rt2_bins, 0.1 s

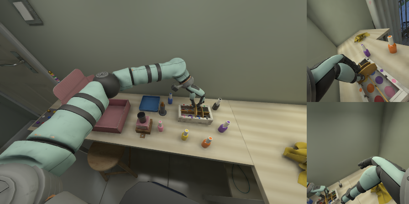R 359 -244 401, 50 56 -66, 72 -69 -4, 81, tips 13 -10 103, 18 89 104, 3 90 105. L 551 -35 69, -23 -10 -97, -9 99 -8, 0, tips 13 -33 105, 17 -45 106, 4 -44 106. Base. Head 19 36. Camera 196 28 472, 60 27 -75, 32 -94 -8

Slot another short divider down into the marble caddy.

0 128 128 128 128 128 128 0 128 128 128 128 128 128 128 128 128 128 128 127 128 128 128 255 128 128 128 128 128 128 128 128 128 128 128 128 128 128
